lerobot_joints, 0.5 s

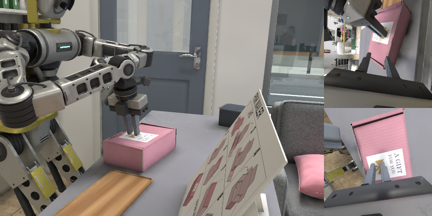R joints 54 51 -52 114 -103 91 -19, 421 -182 84, 10 25 -96, 95 -30 2, 15. L joints 81 12 -99 125 -158 82 7, 386 -92 127, 70 -43 -57, -56 17 -81, 40. Torso joints 364. Base. Camera 664 -1069 392, -17 95 -25, 98 18 3
{"right_j1.pos": 53.5, "right_j2.pos": 51.2, "right_j3.pos": -51.5, "right_j4.pos": 113.8, "right_j5.pos": -103.0, "right_j6.pos": 90.8, "right_j7.pos": -19.3, "right_grip.pos": 14, "left_j1.pos": 81.4, "left_j2.pos": 12.4, "left_j3.pos": -99.2, "left_j4.pos": 125.3, "left_j5.pos": -158.3, "left_j6.pos": 81.7, "left_j7.pos": 7.5, "left_grip.pos": 36, "t1.pos": 364.4, "forward.pos": 0.0, "left.pos": 0.0, "turn_left.pos": 0.0}

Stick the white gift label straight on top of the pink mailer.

{"right_j1.pos": 55.4, "right_j2.pos": 51.1, "right_j3.pos": -50.7, "right_j4.pos": 114.0, "right_j5.pos": -100.8, "right_j6.pos": 93.1, "right_j7.pos": -18.6, "right_grip.pos": 14, "left_j1.pos": 81.5, "left_j2.pos": 12.4, "left_j3.pos": -99.1, "left_j4.pos": 125.1, "left_j5.pos": -158.3, "left_j6.pos": 81.4, "left_j7.pos": 7.4, "left_grip.pos": 36, "t1.pos": 364.0, "forward.pos": 0.0, "left.pos": -0.1, "turn_left.pos": 0.0}
